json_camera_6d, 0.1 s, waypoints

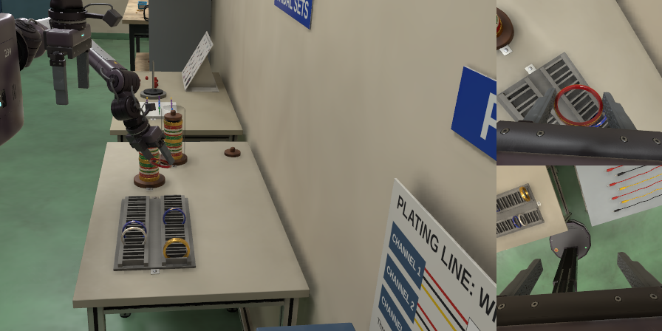R -340 -147 1104, -5 92 39, -6 38 -92, 110. L -269 -16 1757, 41 72 56, 81 0 -58, 68. Base. Camera 858, 5 -92 -39
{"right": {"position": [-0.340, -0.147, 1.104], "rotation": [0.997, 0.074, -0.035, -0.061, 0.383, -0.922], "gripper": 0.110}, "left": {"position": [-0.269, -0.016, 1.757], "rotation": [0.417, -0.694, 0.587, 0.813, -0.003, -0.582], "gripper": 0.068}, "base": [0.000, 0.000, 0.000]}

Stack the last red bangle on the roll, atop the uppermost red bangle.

{"right": {"position": [-0.340, -0.147, 1.103], "rotation": [0.997, 0.072, -0.036, -0.061, 0.384, -0.921], "gripper": 0.110}, "left": {"position": [-0.283, -0.039, 1.793], "rotation": [0.455, -0.767, 0.452, 0.742, 0.047, -0.668], "gripper": 0.060}, "base": [0.000, 0.000, 0.000]}
